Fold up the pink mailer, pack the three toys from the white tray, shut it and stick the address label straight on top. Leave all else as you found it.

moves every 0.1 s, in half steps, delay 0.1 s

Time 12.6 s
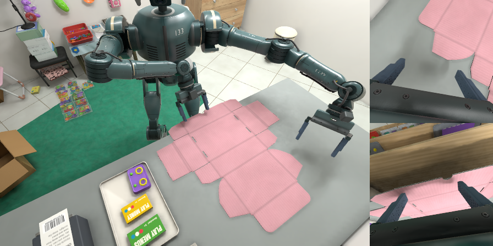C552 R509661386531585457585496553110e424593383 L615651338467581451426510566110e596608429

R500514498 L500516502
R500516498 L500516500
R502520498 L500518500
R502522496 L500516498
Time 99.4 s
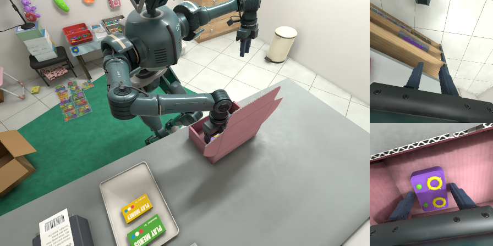C552 R528661353505600493583500556078e451598347 L570629458511599491567500574035e574599534

R500388500
R494394498500502498500
R461426482494512490500
R423458465489526482500
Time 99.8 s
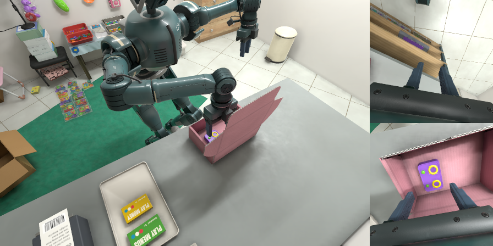C552 R527639353506599492584499555078e449590348 L570629459511599491567500574035e574599534

R402480452487534479500e377492481
R400488446489538482500
R404496442492542488500
R406504436496546492500
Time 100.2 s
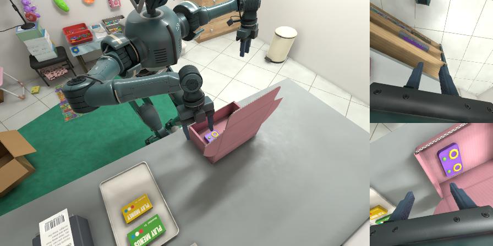C552 R507635342517596480594490533078e425588345 L570629459511599491567500574035e574599534

R411512430498548496500
R415516423500550500500
R423524417502554506500
R429528411504556508500
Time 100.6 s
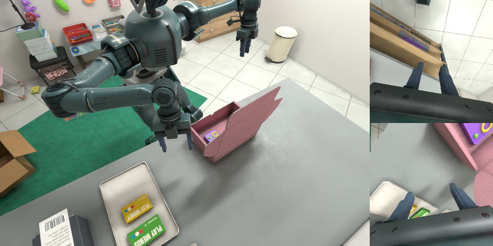C552 R488637327511596474599488497078e408593346 L570629459511599491567500574035e574599534

R440532408504556510500e498502500
R448532404504556512500
R458530400502556512500
R464530398502554510500
